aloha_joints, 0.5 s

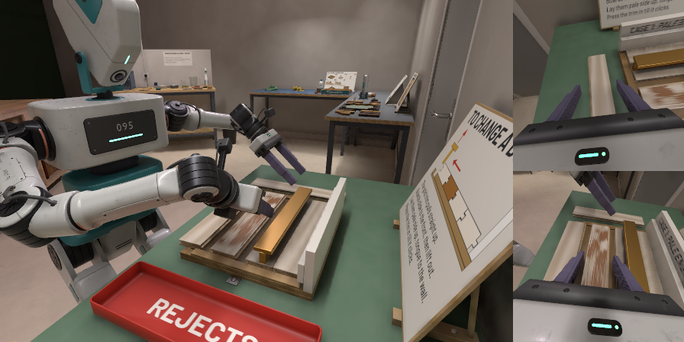R joints 76 13 -59 60 -71 79 -61, 544 78 38, -16 77 -61, 98 21 0, 69. L joints 55 68 -46 131 -136 87 65, 520 329 39, 72 15 -67, 21 -98 0, 86. Torso joints 205. Base. Camera 911 -398 368, -56 74 -36, 80 60 -1
[0.959, 1.189, -0.800, 2.291, -2.379, 1.517, 1.128, 0.67, 1.318, 0.221, -1.027, 1.039, -1.247, 1.384, -1.058, 0.54, 0.205, 0.000, 0.000, 0.000]

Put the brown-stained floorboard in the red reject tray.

[0.959, 1.189, -0.800, 2.291, -2.379, 1.517, 1.128, 0.67, 1.285, 0.223, -1.035, 1.038, -1.257, 1.364, -1.085, 0.54, 0.205, 0.000, 0.000, 0.000]
